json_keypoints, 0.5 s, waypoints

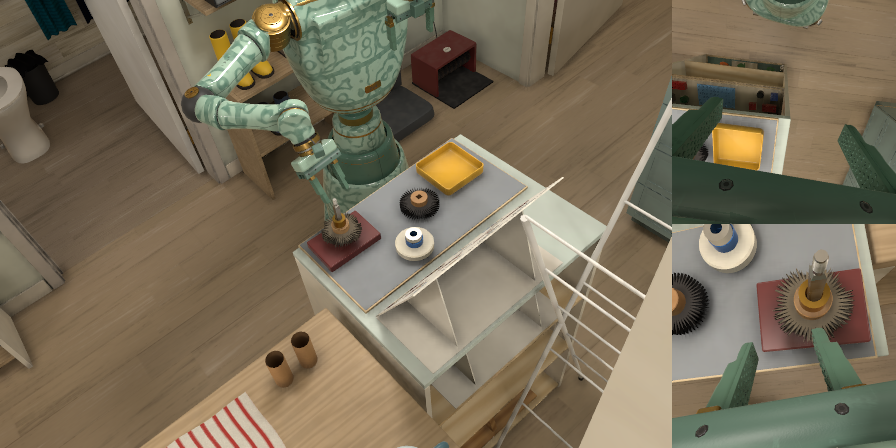R 528 -359 1038, 51 9 -86, 17 -98 0, 53. L 309 48 1188, 0 0 -100, 0 100 0, 110. Base. Camera 1481 -746 2113, -61 24 -76, 52 84 -15
{"right": {"points": [466.5, -369.3, 1140.6, 521.3, -323.1, 1037.8, 533.8, -394.5, 1037.9]}, "left": {"points": [309.1, 48.4, 1307.5, 308.9, 113.4, 1187.5, 309.1, -16.6, 1187.5]}, "base": [0.0, 0.0, 0.000]}

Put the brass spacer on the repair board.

{"right": {"points": [516.3, -399.9, 1131.0, 570.3, -353.5, 1027.9, 583.0, -424.9, 1027.9]}, "left": {"points": [309.7, 48.4, 1307.3, 309.6, 113.5, 1187.4, 309.8, -16.5, 1187.3]}, "base": [0.0, -0.1, 0.000]}
